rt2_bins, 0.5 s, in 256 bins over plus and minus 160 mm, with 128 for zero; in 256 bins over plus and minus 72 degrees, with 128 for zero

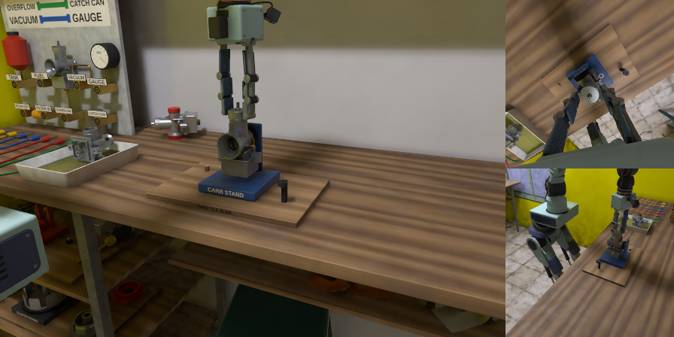R 508 -169 183, 0 0 -100, -37 -93 0, 51. Camera -167 -513 328, 85 40 -34, 42 -91 -2

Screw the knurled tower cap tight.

0 128 128 128 128 128 129 201
